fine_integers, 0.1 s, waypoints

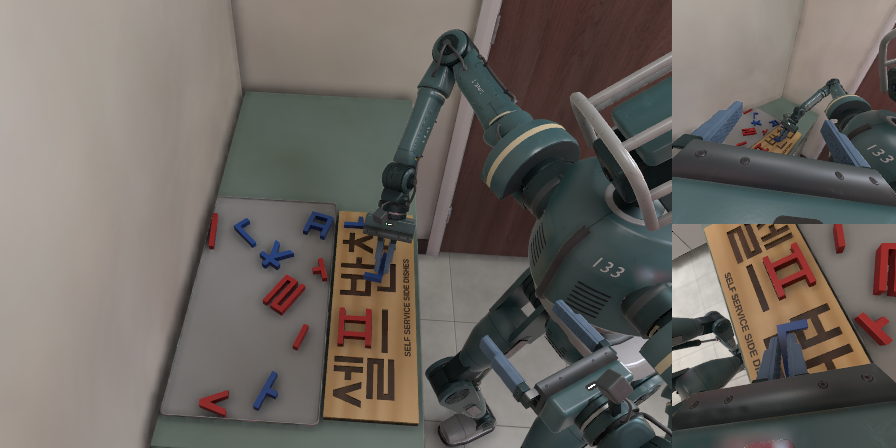R 296 -301 870, 37 46 -81, 77 -63 -1, 11. L 346 124 1291, 5 -100 -7, -100 -5 0, 110. Base. Camera 744 367 1946, -29 -58 -76, -91 42 2
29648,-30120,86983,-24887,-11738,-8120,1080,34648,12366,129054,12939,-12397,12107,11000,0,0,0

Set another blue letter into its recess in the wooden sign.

28390,-29484,86573,-24140,-12802,-7840,0,34679,12365,129028,12940,-12400,12110,11000,-55,33,-1
